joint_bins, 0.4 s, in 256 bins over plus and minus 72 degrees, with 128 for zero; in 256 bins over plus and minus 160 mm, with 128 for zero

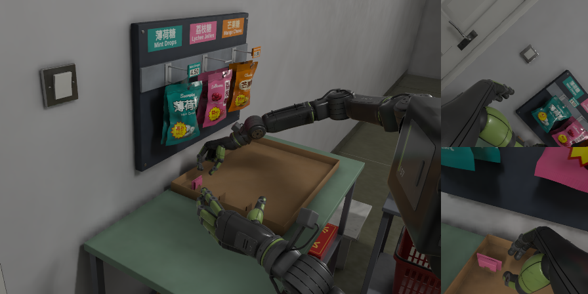R joints 63 63 -82 78 65 -23 60, 611 -382 71, 25 42 -87, 92 -39 8, 28, tips 15 26 124, 24 69 126, 7 68 125, -10 40 66, -21 39 59. L joints 2 26 1 127 72 -36 55, 458 128 289, 23 -97 2, -97 -23 -10, 96, tips 15 12 123, 21 -106 124, 4 -106 125, -13 -107 122, -28 -104 102. Torso joints 435. Base. Camera 395 786 699, 13 -90 -41, -98 -17 6

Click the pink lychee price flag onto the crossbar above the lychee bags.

127 126 128 127 126 128 130 74 128 128 128 128 128 128 128 128 128 128 128 128 128 128 128 128 128 128 128 128 128 128 255 128 128 128 128 128 128 128 128 128 128 128 128 128 128 128 128 128 128 128
